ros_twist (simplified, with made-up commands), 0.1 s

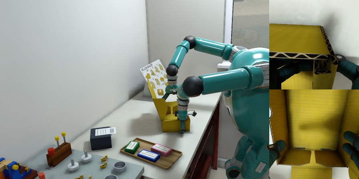R 456 -82 100, 0 0 -100, 97 24 0, 100, tips 0 -59 145, 12 58 146, -12 58 146. L 404 74 -2, 7 -1 -100, -12 99 -1, 3, tips 0 15 127, 12 -6 125, -12 -5 127. Base. Camera 394 1382 693, 20 -93 -30, -98 -18 -7

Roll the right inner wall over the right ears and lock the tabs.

right_twist: {linear: {x: 0.000, y: 0.000, z: 0.000}, angular: {x: 0.00, y: 0.00, z: 0.00}}
right_gripper: {position: 0.100}
right_thumb: {thumb_x: 0.000, thumb_y: 0.000, thumb_z: 0.000}
right_index: {index_x: 0.000, index_y: 0.000, index_z: 0.000}
right_middle: {middle_x: 0.000, middle_y: 0.000, middle_z: 0.000}
left_twist: {linear: {x: 0.000, y: 0.000, z: 0.000}, angular: {x: 0.00, y: 0.00, z: 0.00}}
left_gripper: {position: 0.000}
left_thumb: {thumb_x: 0.000, thumb_y: 0.000, thumb_z: 0.000}
left_index: {index_x: 0.000, index_y: 0.000, index_z: 0.000}
left_middle: {middle_x: 0.000, middle_y: 0.000, middle_z: 0.000}
cmd_vel: {linear: {x: 0.000, y: 0.000}, angular: {z: 0.00}}
